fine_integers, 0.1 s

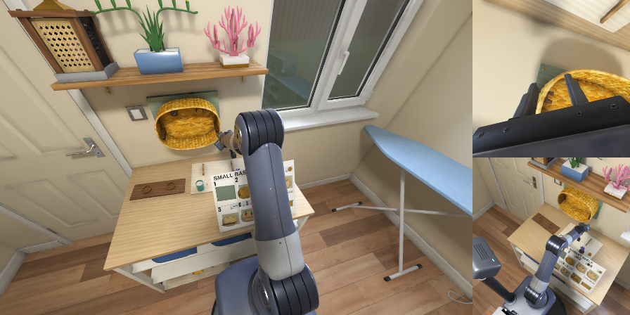R 748 31 271, 82 4 -57, -35 83 -43, 46. Base. Head -14 43. Camera 22 133 810, 71 -18 -68, -25 -97 0
74798,3129,27124,-6605,20940,-2874,4643,0,0,0,-2502,7456

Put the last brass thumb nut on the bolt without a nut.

74121,-8,23594,-8640,22111,-2844,4644,-3,0,0,-2524,7458
